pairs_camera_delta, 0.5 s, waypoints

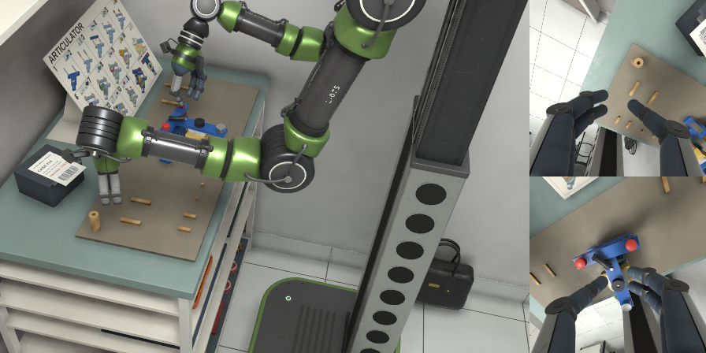R -197 -203 1520, -8 73 68, 54 -54 64, 27, tips 0 -22 146, 12 22 147, -12 22 147. L -326 32 1273, -8 73 68, -19 -68 71, 27, tips 0 23 146, 12 -21 147, -12 -21 146. Base. Camera 1947, 8 -73 -68

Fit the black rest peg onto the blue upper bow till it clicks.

R: position x=-29 y=+24 z=+6 rotation rx=+3.0 ry=-28.5 rz=-27.2 grip=-1 thumb thumb_x=+0 thumb_y=+0 thumb_z=+0 index index_x=+0 index_y=-1 index_z=+0 middle middle_x=+0 middle_y=+0 middle_z=+0 | L: position x=+0 y=+1 z=+0 grip=+1 thumb thumb_x=+0 thumb_y=+1 thumb_z=+0 index index_x=+0 index_y=+0 index_z=+0 middle middle_x=+0 middle_y=+0 middle_z=+0 | base forward=-1 left=+0 turn_left=+0.0
